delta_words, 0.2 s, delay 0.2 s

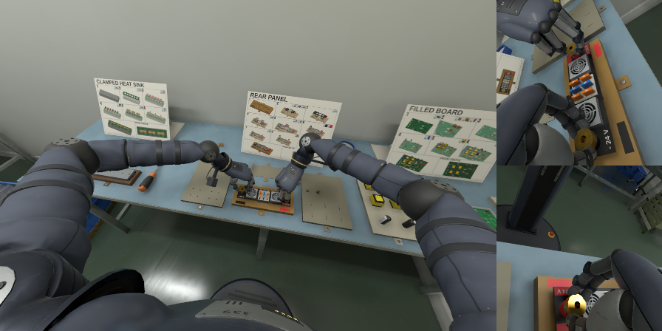R 153 568 335, 1 100 -1, -67 0 -75, 17, tips 12 31 124, 24 62 125, 6 64 124, -10 41 57, -22 41 51. L -25 567 369, -1 100 0, -100 -1 -4, 18, tips 17 -29 124, 24 -64 125, 6 -61 124, -10 -42 56, -22 -41 51. Base. Camera 1427, 0 76 66, 100 0 0

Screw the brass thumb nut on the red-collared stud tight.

R left 1 up 1 tipaway 0 close 15t510520493i498492498m499492496r500502499l501499501 L right 1 up 1 near 1 cw 33 tipright 1 close 16t498480493i499511497m500507497r500498499l500500500 B500500500
